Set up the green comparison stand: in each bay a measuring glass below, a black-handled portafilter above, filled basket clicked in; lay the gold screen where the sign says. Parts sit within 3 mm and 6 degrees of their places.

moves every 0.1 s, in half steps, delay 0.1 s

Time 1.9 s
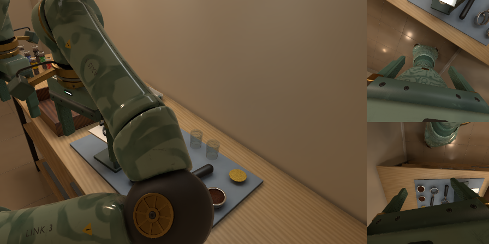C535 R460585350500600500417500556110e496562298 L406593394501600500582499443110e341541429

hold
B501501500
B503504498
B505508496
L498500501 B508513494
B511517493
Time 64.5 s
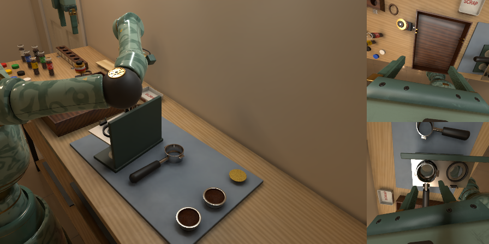C535 R462620463501600500463500407052e466578394 L386593546500600500564500423110e315549553

R532474465500462500500
R534482463500462500500
R534488463499462498500
R530494466499462498500
R530496466500460500500
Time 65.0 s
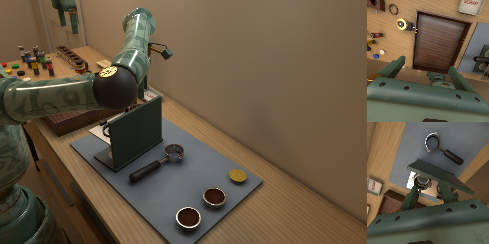C535 R471614454500600500498500400052e465573385 L386593546500600500564500423110e315549553

R532498463500462500500
R532502463499462498500
R532506465499462498500
R532516465498462501500
R532530463498462501500
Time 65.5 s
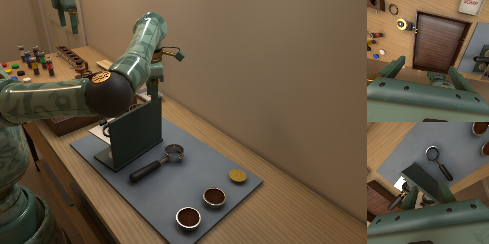C535 R479615445500600500533500406052e463573377 L386593546500600500564500423110e315549553

R530550464500462500500
R529568467499462498500
R527586469499466498500
R522598473500472500500
R516602480500480500500
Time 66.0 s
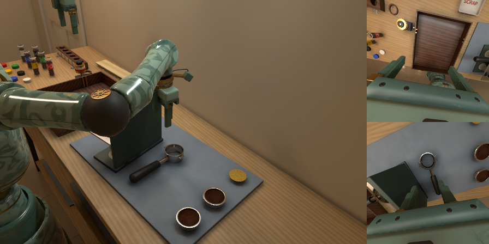C535 R487633436500600500562500422052e463579370 L386593546500600500564500423110e315549553

R510604486500486500500
R504590494502492499500
R501570497e501520502
R499544498
R497520499
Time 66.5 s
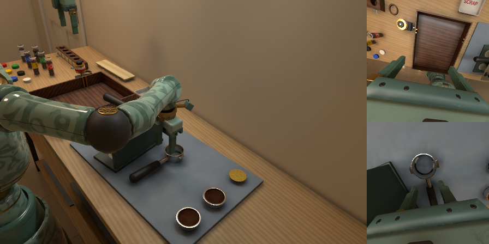C535 R489656433500600500569500428052e463589368 L386593546500600500564500423110e315549553

R498506501
hold
hold
hold
R499508498
R499520498
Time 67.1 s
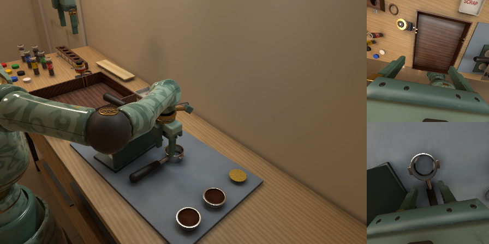C535 R489658434500600500569500428052e463589369 L386593546500600500564500423110e315549553

R498536501500498500500
R498542501
R497538499
R499528498
R500514500
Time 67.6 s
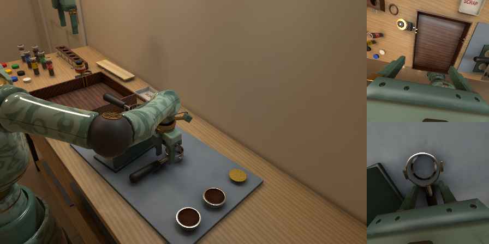C535 R489667433500600500570500428052e463593370 L386593546500600500564500423110e315549553

R500506500
hold
hold
R497498499500500500460
R498498501500500500460
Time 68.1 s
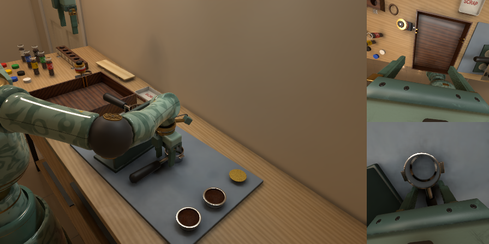C535 R489669433500600500570500428052e463594370 L386593546500600500564500423110e315549553

R500500500500500500460
R500500500500500500481
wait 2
R499498498
R499488498
R499472498
